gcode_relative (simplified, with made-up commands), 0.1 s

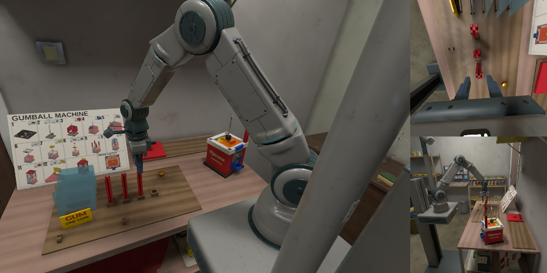R 469 291 163, 0 0 -100, 100 -3 0, 37. Base. Camera -167 377 615, 78 -43 -45, -44 -89 9

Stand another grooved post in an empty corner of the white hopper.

G91 G1 X-0.1 Y0.2 Z-11.1
